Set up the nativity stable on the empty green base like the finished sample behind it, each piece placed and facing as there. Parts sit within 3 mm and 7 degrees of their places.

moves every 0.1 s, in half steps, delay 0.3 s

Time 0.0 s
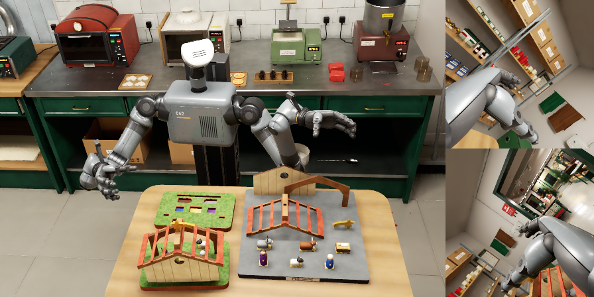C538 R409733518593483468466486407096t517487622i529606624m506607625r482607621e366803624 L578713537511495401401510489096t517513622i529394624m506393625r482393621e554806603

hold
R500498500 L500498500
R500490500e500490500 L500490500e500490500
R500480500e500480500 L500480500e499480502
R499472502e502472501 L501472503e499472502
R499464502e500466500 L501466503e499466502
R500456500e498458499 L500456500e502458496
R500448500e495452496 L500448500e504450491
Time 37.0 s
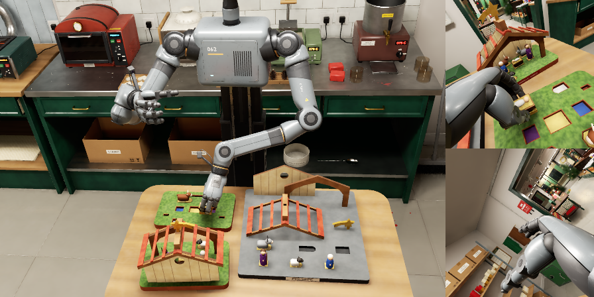C538 R452668525595483472470487406096t517487622i529606623m506607625r482607621e405738629 L465799548472596503513501599025t517478624i525436624m506436625r487458557e569744602

L484506515
hold
L502500501
hold
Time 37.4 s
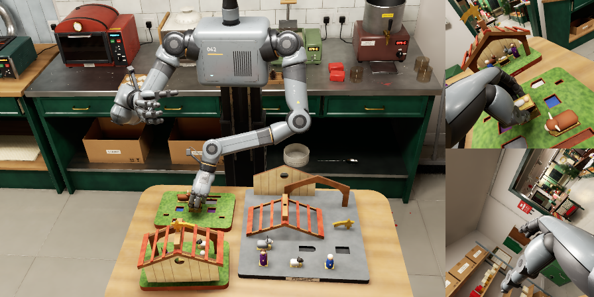C538 R452668525595483472470487406096t517487622i529606623m506607625r482607621e405738629 L455803557473596503514501599025t517478624i525436624m506436625r487458557e560748604

hold
L502508501
L502518501
L502520501
L500516500
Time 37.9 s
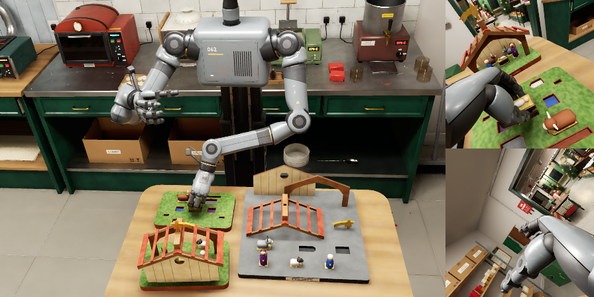C538 R452668525595483472470486406096t517487622i529606623m506607625r482607621e405738629 L455803557473596503514501599025t517478624i525436624m506436625r487458557e559748605

L500516500
L500516500
hold
hold
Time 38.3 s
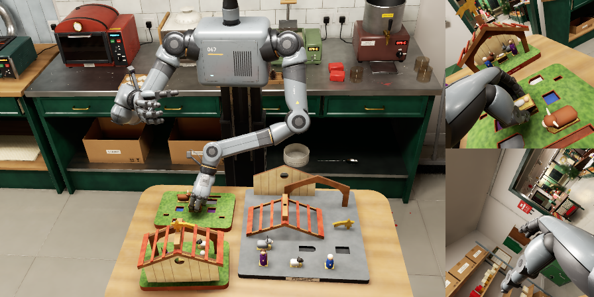C538 R452668525595483472470487406096t517487622i529606623m506607625r482607621e405738629 L456807557473596503514501599025t517478624i525436624m506436625r487458557e559748606

hold
Lt501489498i500505499m500506498r500499500
Lt500496500i500502500m500502500
Lt500501500i500499500m500499500r500501500
Lt500501500i500499500m500499500r500501500
Lt500502500i500498500m500498500
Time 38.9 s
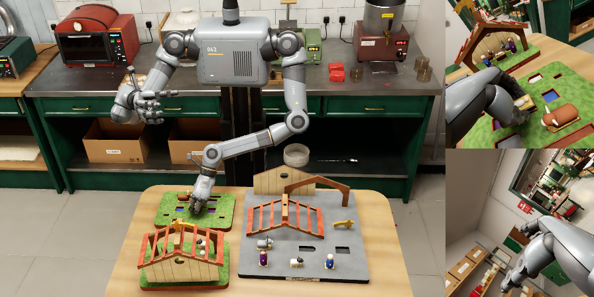C538 R452668525595483472470487406096t517487622i529606623m506607625r482607621e405738629 L456809557473596503514501599027t517479624i525435625m506436626r486457557e558749606

Lt500502500i500497500m500498500
Lt500505500i501493500m500493500r500500502
Lt500506500i501490500m500489499r500501505
Lt500503500r500501505
L500500500t500500499r500501506
Lt500499500r500500505
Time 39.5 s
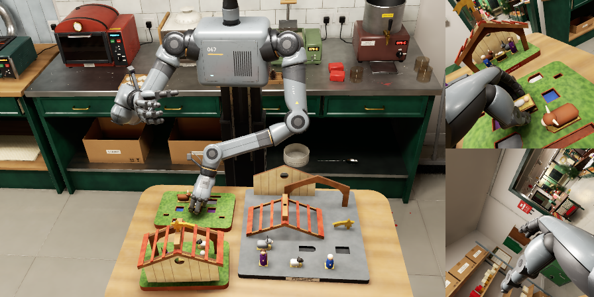C538 R452668525595483472470487406096t517487622i529606623m506607625r482607621e405738629 L456809557473596503514501599036t517483624i526430625m506430625r487459558e558749606

Lt500499500r500500504
L500496500
L502482501
L506464496
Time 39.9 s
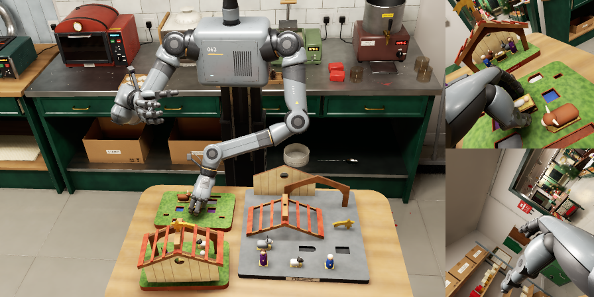C538 R452668525595483472470487406096t517487622i529606623m506607625r482607621e405738629 L456809557473596503514501599045t517484624i526423625m506423625r487460565e558749606

L520442485e528486482
L538426471499500502500t500497500i500503500m500503500e542480476
L558428456499498502500t500494500i500505500m500505500e556476480
L571442447497498501500m500505500e560474484
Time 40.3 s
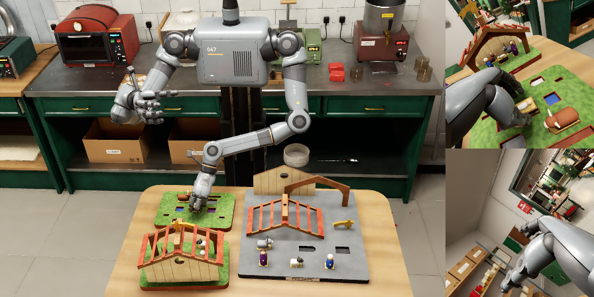C538 R452668525595483472470486406096t517487622i529606623m506607625r482607621e405738629 L457804557473596503514500599044t517484624i526423625m506423625r487460566e559748606

L579454440497500501500i500501500m500501500e564470486
L581464434499500502500i500501500m500501500e565468488
L584474433498500504500e562468494
L584482433496500503500e558466498
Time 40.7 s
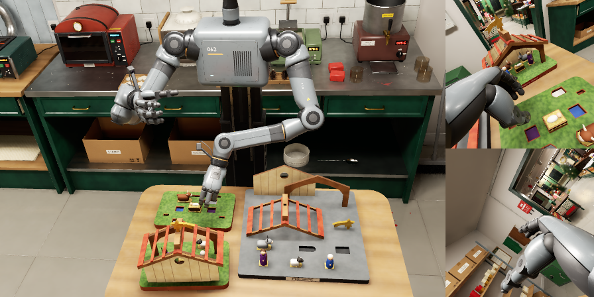C538 R452668525595483472470486406096t517487622i529606623m506607625r482607621e405738629 L472788545472596501513503599034t517478624i526428625m506428625r487460566e574742600

L586492434e553468500
L589498431497498501500e548468500
L588506433496498503500e543470502
L587510432
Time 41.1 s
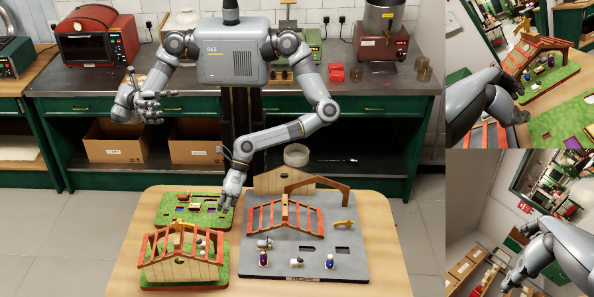C538 R452668525595483472470487406096t517487622i529606623m506607625r482607621e405738629 L487784532470595500513504599034t517478624i526428625m506428625r487460566e584737600

L587518432498498504500
L584522433496498503500
L586526434
L583528435497500501500
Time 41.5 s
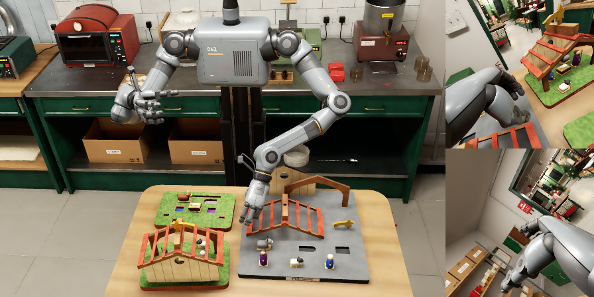C538 R452668525595483472470486406096t517487622i529606623m506607625r482607621e405738629 L508786516468595498512506599033t517478624i526428625m506428625r487460566e594729600

L583530435496498503500e504478482
L582534437496498503500
L581534436
L573534443497500501500
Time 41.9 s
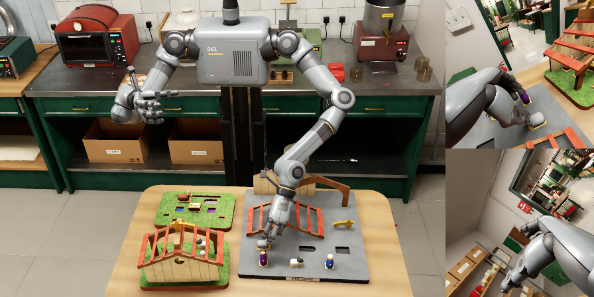C538 R452668525595483472470487406096t517487622i529606623m506607625r482607621e405738629 L524792503467594496512508599033t517478624i526428625m506428625r487460566e596726599

L556526455
L540516470497498501500
L520506485
hold
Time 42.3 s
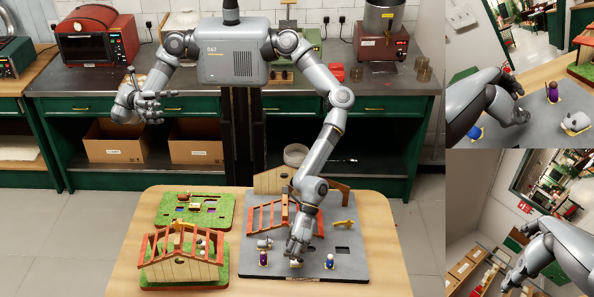C538 R452668525595483472470487406096t517487622i529606623m506607625r482607621e405738629 L540799490465594495512510599033t517478624i526428625m506428625r487460566e594721593

hold
hold
hold
hold
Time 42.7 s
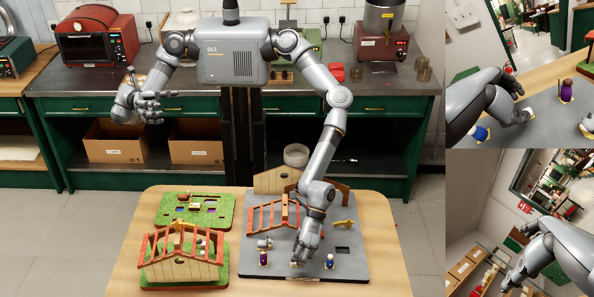C538 R452668525595483472470486406096t517487622i529606623m506607625r482607621e405738629 L544800487465593493511511599033t517478624i526428625m506428625r487460566e592719590

L500510500
L500520500
L498530499
L499534497
L501532498
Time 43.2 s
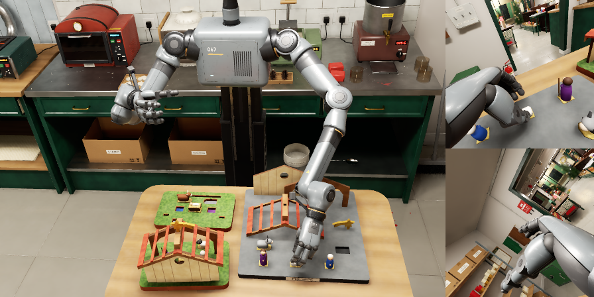C538 R452668525595483472470487406096t517487622i529606623m506607625r482607621e405738629 L544803487465593494511511599033t517478624i526428625m506428625r487460566e591720589

L501524498
L500514500501502498500
hold
L500498500500500500500
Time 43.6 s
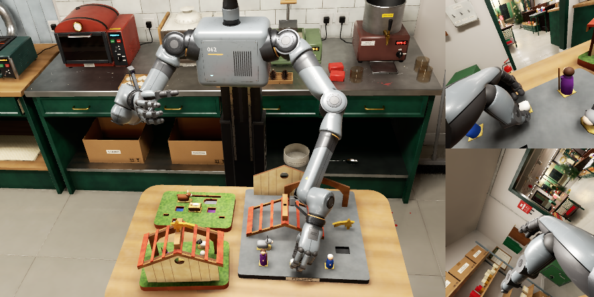C538 R452668525595483472470487406096t517487622i529606623m506607625r482607621e405738629 L544808487465593494511511599033t517478624i526428625m506428625r487460566e587722588

Lt500497500i500503500m500503500
Lt500495500i500505500m500505500
Lt500495500m500505500
Lt500495500i500505500m500505500
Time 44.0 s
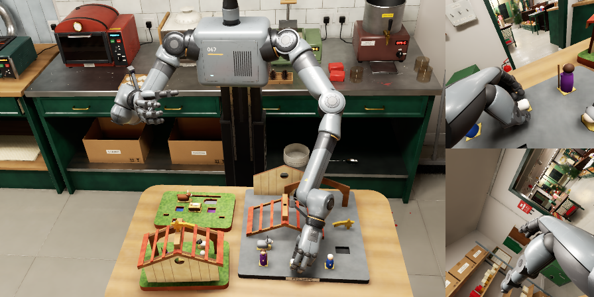C538 R452668525595483472470487406096t517487622i529606623m506607625r482607621e405738629 L544810487465594494511510599033t517478624i526429625m506428625r487460566e586721587

Lt500496500i500505500m500505500
Lt500501500i500505500m500505500
Li500505500m500505500
Li500505500m500505500
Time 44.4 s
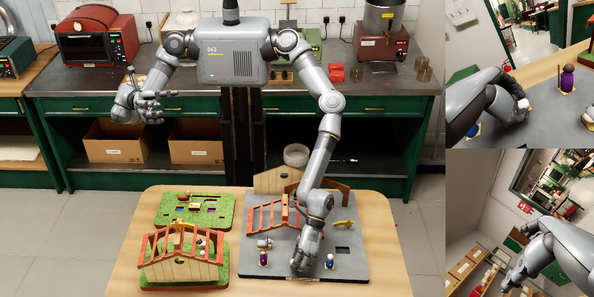C538 R452668525595483472470487406096t517487622i529606623m506607625r482607621e405738629 L544810487465594494511510599021t517473624i525435625m506435625r487460566e586721587

Li499505500m500505500
Li500501500m500505500
Lt501493499i500502499m500501499
Lt501488497i500503498m500502498r500500498
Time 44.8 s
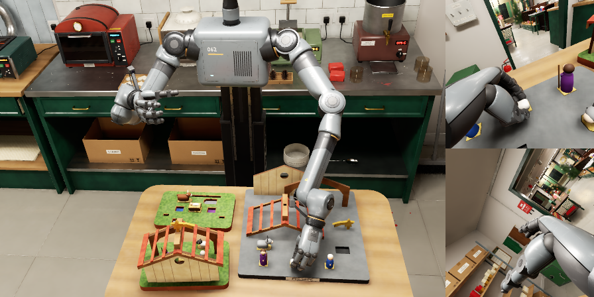C538 R452668525595483472470487406096t517487622i529606623m506607625r482607621e405738629 L544809487465594494511510599018t517475624i525440625m506441625r487460566e586721587

Lt501483496i500506498m500504497r500500497
Lt501485496m500506497
L500498500i499508498r500500497
L500488500r500500497
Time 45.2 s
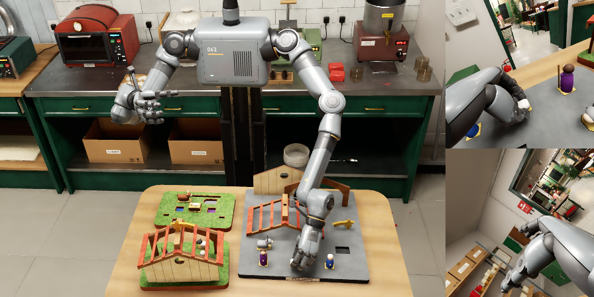C538 R452668525595483472470487406096t517487622i529606623m506607625r482607621e405738629 L544810487465594494511510599016t517473624i525440625m506441625r487460565e586721587

L500476500
L502470501r500500497
L502470501
L499482502
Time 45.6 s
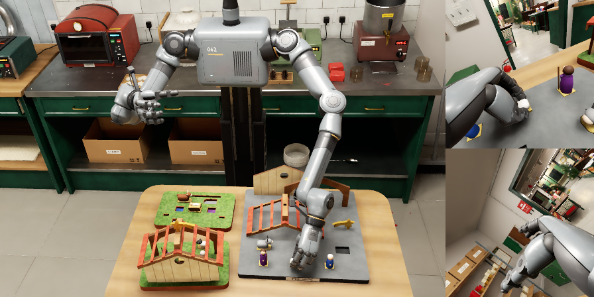C538 R452668525595483472470487406096t517487622i529606623m506607625r482607621e405738629 L544807487465594494511510599015t517472623i525440625m506441624r487460561e588721588

Lr500499498
hold
L500500500
L500496500r500499499
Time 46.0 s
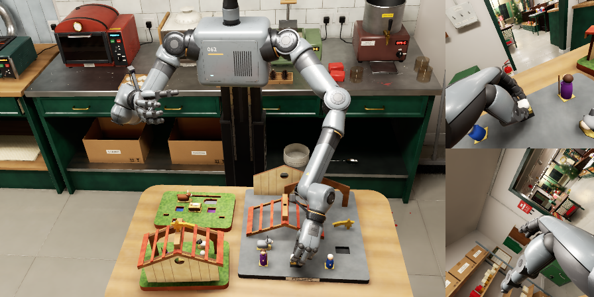C538 R452668525595483472470486406096t517487622i529606623m506607625r482607621e405738629 L544803487465594494511510599015t516472623i525441625m506441624r487460559e590720589

L496482503
L488466508
L467454520
L444448531
L426448541
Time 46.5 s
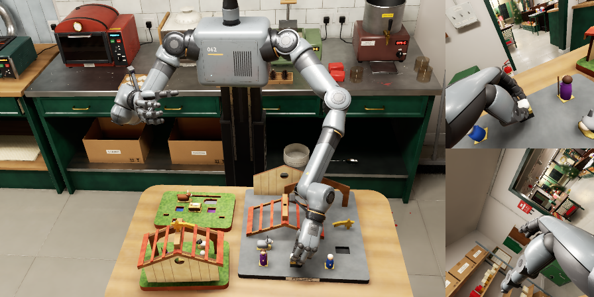C538 R452668525595483472470487406096t517487622i529606623m506607625r482607621e405738629 L543802487465594494511510599015t516472623i525441625m506441624r487458557e591719589

L413456545502502501500e505512513
L407464547e497514507
L407470547e489518506
L407476549e480524504
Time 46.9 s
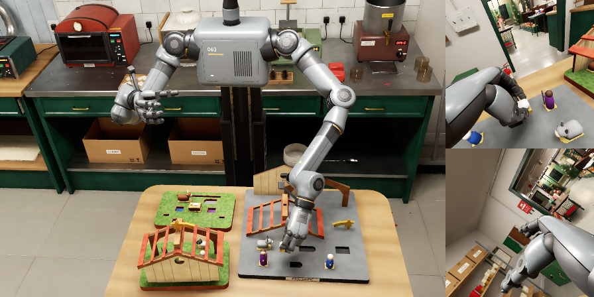C538 R452668525595483472470486406096t517487622i529606623m506607625r482607621e405738629 L533791493465594494511511599015t516472623i525441625m506441624r487458557e596721594

L407482549501500503500e473526501
L406486551
L406490551502502501500
L404498550
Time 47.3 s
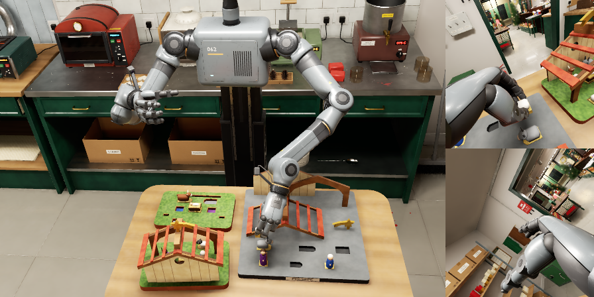C538 R452668525595483472470486406096t517487622i529606623m506607625r482607621e405738629 L513784503465594495512510599015t516472623i525441625m506441624r487458557e593725595

L405504548
L404510550e445530499
L407514549501502503500e444528498
L407520549e437528502
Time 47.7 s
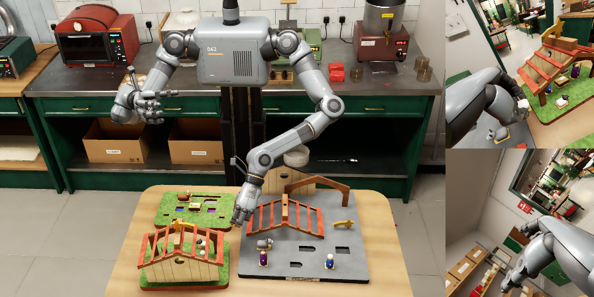C538 R452668525595483472470487406096t517487622i529606623m506607625r482607621e405738629 L493782514464593496512509599015t516472623i525441625m506441624r487458557e585732595

L409526548e433528506
L409530548e430526509
L412532547e429522511
L415534544e431518512
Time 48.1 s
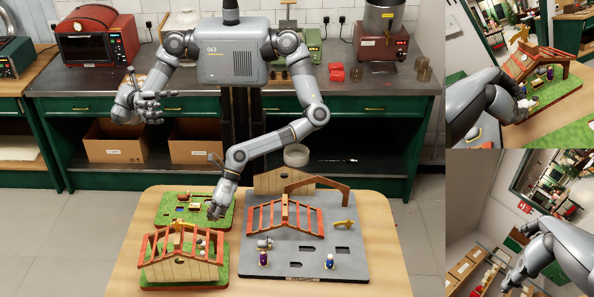C538 R452668525595483472470487406096t517487622i529606623m506607625r482607621e405738629 L470786526463593497513508599015t516472623i525441625m506441624r487458557e569740596

L421536542e432514514
L427538539e433512515
L433538535501500503500e437508517
L452536526
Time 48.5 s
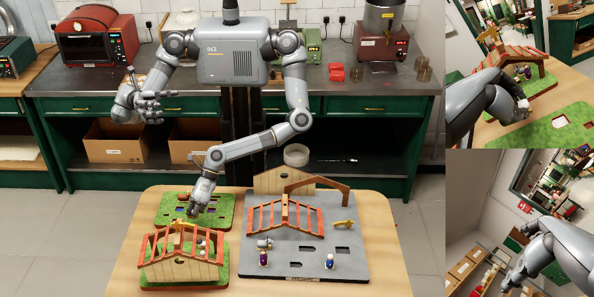C538 R452668525595483472470487406096t517487622i529606623m506607625r482607621e405738629 L451794536463593497513508599015t516472623i525441625m506441624r487458557e553744598

L473530516
L489520508
L496506503
hold
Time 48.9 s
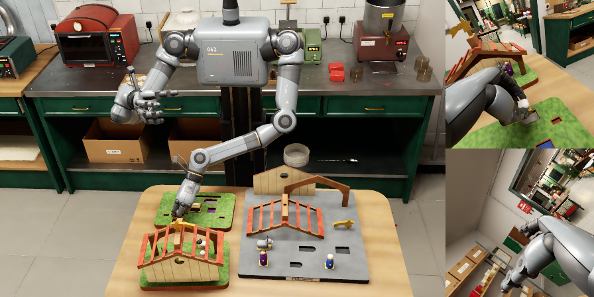C538 R452668525595483472470486406096t517487622i529606623m506607625r482607621e405738629 L439802543463593497513508599015t516472623i525441625m506441624r487458557e543745602

hold
L501510498
L503522499
L502524501
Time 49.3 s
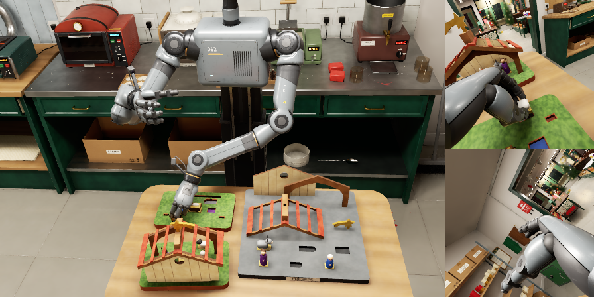C538 R452668525595483472470487406096t517487622i529606623m506607625r482607621e405738629 L438803543462593497513508599015t516472623i525441625m506441624r487458557e542745602

L500518500
L500516500
L503518499
L504516497
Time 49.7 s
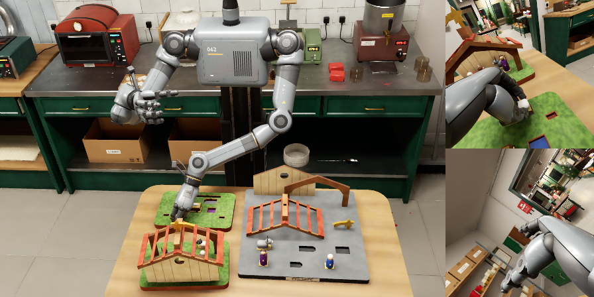C538 R452668525595483472470487406096t517487622i529606623m506607625r482607621e405738629 L438807543462593497513508599015t516472623i525441625m506441624r487458557e541746603

hold
hold
hold
Lt501490498i500506498m500504499
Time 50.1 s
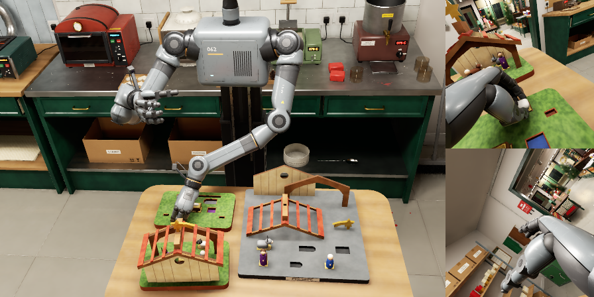C538 R452668525595483472470487406096t517487622i529606623m506607625r482607621e405738629 L438809543462593497513508599015t517472623i525441625m506441624r487458557e540746604

Lt500497499i500502499m500501499
Lt500501500i500499500m500499500
Lt500501500m500498500
Lt500501500i500498500m500498500
Lt500502500i500497500m500497500
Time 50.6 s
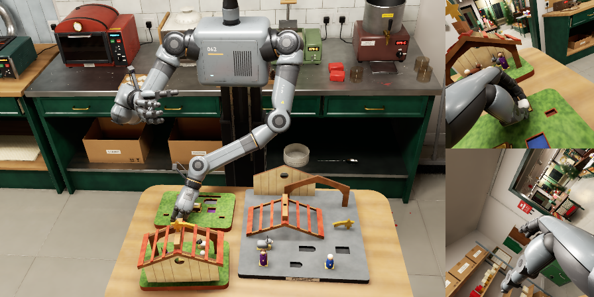C538 R452668525595483472470486406096t517487622i529606623m506607625r482607621e405738629 L438809543462593497513508599016t517473624i525441625m506441624r487458557e540746604

Lt500505500i501493500m500491501r500501501
L500500500t500508500i501490500m500486501r500501505
Lt500509500m500486501
Lt500507500m500489500r500501506
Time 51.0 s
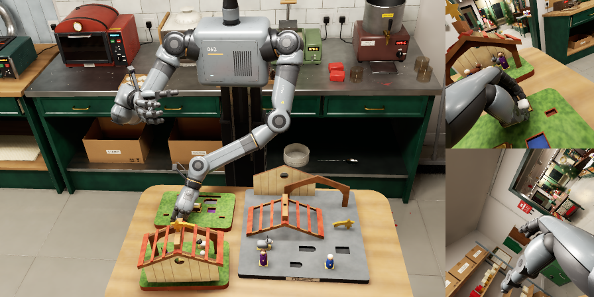C538 R452668525595483472470486406096t517487622i529606623m506607625r482607621e405738629 L438810543462593497513508599020t517475624i525438625m506440624r487458557e540746604

L500498500t500505500m500499500r500501505
L500488500m500503500r500501504
L500474500t500501500m500505500
L502460501t500496500r500500501
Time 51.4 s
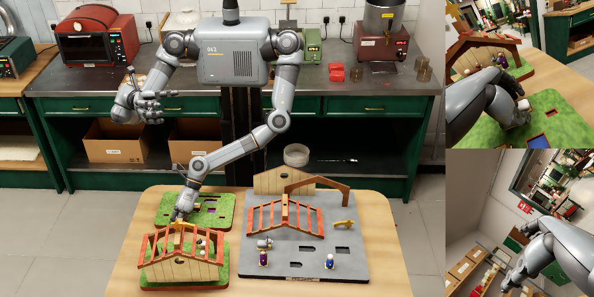C538 R452668525595483472470487406096t517487622i529606623m506607625r482607621e405738629 L438810543462593497513508599040t517482623i526429625m506424624r487459563e540746604

L501452503t500494500e516492485
L499454502e512492484
L500466500
L500482500t500498500
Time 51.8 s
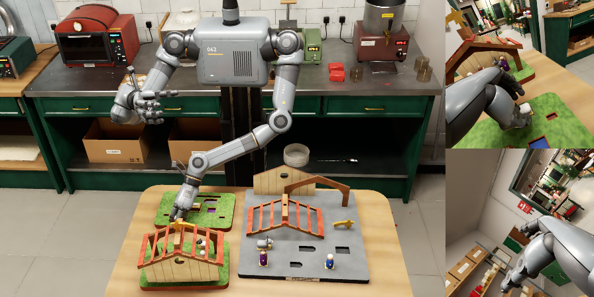C538 R452668525595483472470487406096t517487622i529606623m506607625r482607621e405738629 L438805543462593497513508599039t517484623i526428625m506428624r487460566e542746603

hold
hold
L500500500
hold
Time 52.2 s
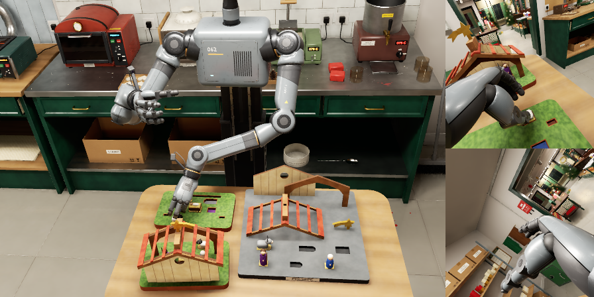C538 R452668525595483472470487406096t517487622i529606623m506607625r482607621e405738629 L438797543462593497513508599034t517479623i526428625m506429624r487460566e544745601

Le507478470
Le512456442
Le510442432
Le503438437
Le497434441
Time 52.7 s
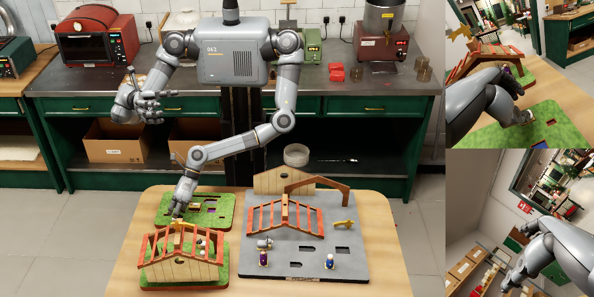C538 R452668525595483472470486406096t517487622i529606623m506607625r482607621e405738629 L438797544462592497513508599033t517478623i526428625m506429624r487460566e544743599

L502500501e488430446
L502500501501500498500e481428451
Le475426460
Le468424465
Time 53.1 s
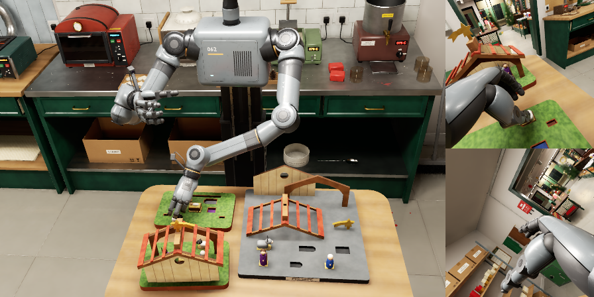C538 R452668525595483472470487406096t517487622i529606623m506607625r482607621e405738629 L438797543462592497513509599033t517478623i526428625m506429624r487460566e545730585

L501500498e462424473
Le454426481
Le457432489
L502498501
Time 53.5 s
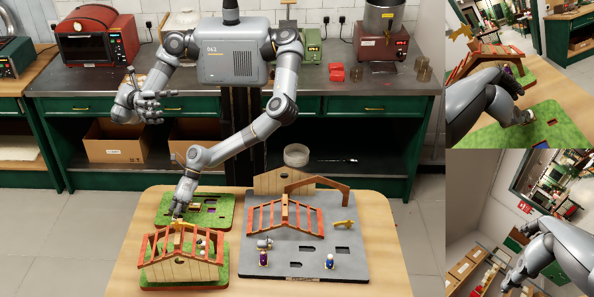C538 R452668525595483472470487406096t517487622i529606623m506607625r482607621e405738629 L438797543462593497513508599033t517478623i526428625m506429624r487460566e538711575

hold
hold
hold
L507486494
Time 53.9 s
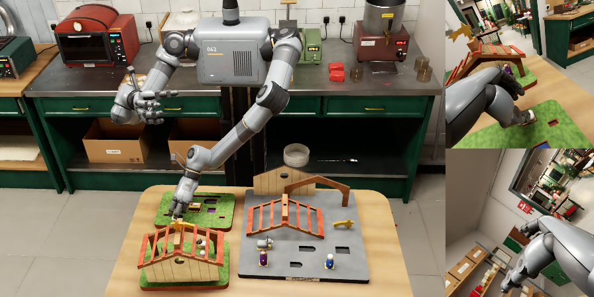C538 R452668525595483472470487406096t517487622i529606623m506607625r482607621e405738629 L438797543462593497513508599033t517478623i526428625m506429624r487460566e532702573

L518470489498502499500t500502500i500498500m500498500e532490488
L541458473498504499500e568492483
L563454459498506499500e582480481
L580454447496506498500e583462483
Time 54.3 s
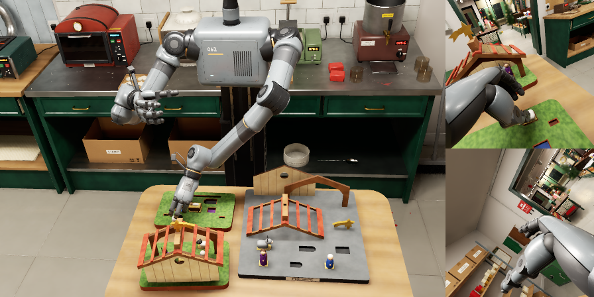C538 R452668525595483472470487406096t517487622i529606623m506607625r482607621e405738629 L439796543462593498513508599033t517478623i526428625m506429624r487460566e533701573

L585456445496508498500e578454488
L586464443498508499500e578458494
L586470443498508499500e571462500
L589480442496506498500
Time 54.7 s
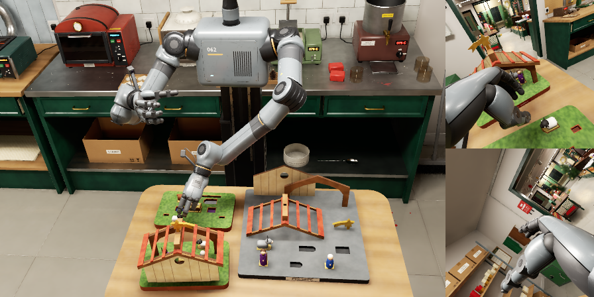C538 R452668525595483472470486406096t517487622i529606623m506607625r482607621e405738629 L453786533464593497517510598037t517480623i526427625m506427624r487460566e553694569

L590490440496506498500
L592504439496508498500
L593508437496508498500
L590514438496508498500e548518516
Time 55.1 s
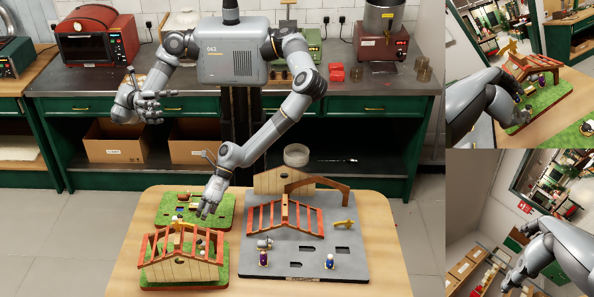C538 R452668525595483472470486406096t517487622i529606623m506607625r482607621e405737629 L469780522464593496522512597037t517480623i526427625m506427624r487460566e564689569

L588518439496508498500
L587522441496508498500
L586524443496506498500
L585528445496506498500
